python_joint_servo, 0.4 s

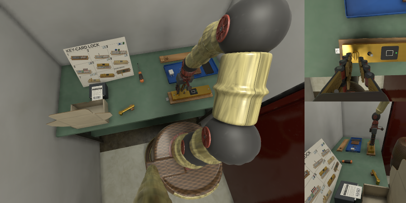R joints 12 2 41 113 1 24 -15, 425 -81 129, 0 0 -100, 4 -100 0, 17. Torso joints 326. Base. Camera 34 181 943, 38 -7 -92, -17 -99 0
arm.servo_j([0.208, 0.036, 0.709, 1.970, 0.009, 0.424, -0.255])
arm.gripper.move(0.017)
torso.move(0.326)
base.move(0.000, 0.000, 0.000)

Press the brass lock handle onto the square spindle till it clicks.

arm.servo_j([0.115, -0.053, 0.688, 2.026, 0.010, 0.422, -0.344])
arm.gripper.move(0.038)
